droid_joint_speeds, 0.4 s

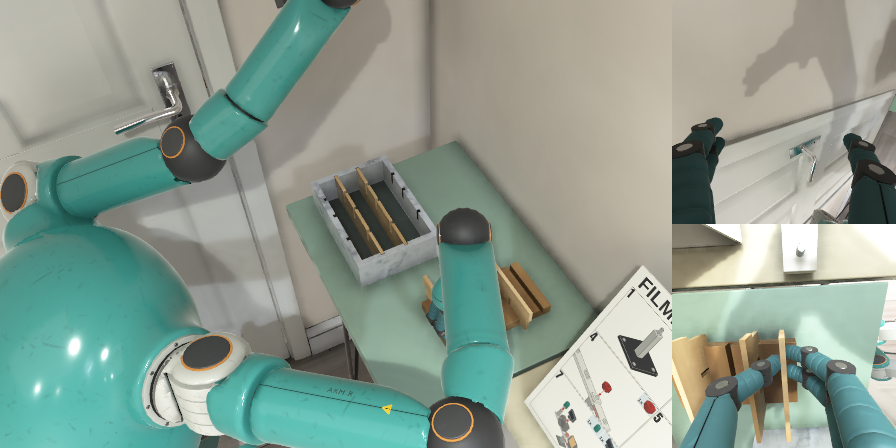R joints 111 97 -74 116 -78 86 65, 464 -329 62, -1 0 -100, -94 34 1, 0, tips 0 -10 145, 12 8 146, -12 8 146. L joints 164 -19 93 43 38 113 -128, 529 102 440, 13 81 -57, -20 -54 -82, 126, tips 0 75 145, 12 -74 147, -12 -74 147. Torso joints 308. Base. Camera -13 -714 1047, 38 53 -76, 73 -67 -11

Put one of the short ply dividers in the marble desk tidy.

[0.09, 0.01, 0.08, -0.04, 0.09, 0.15, -0.01, 1.00, 0.000, 0.000, 0.000, 0.000, 0.000, 0.000, 0.000, 0.000, 0.000, 0.00, 0.00, 0.00, 0.00, 0.00, 0.00, 0.00, 0.00, 0.000, 0.000, 0.000, 0.000, 0.000, 0.000, 0.000, 0.000, 0.000, 0.000, 0.000, 0.000, 0.000]
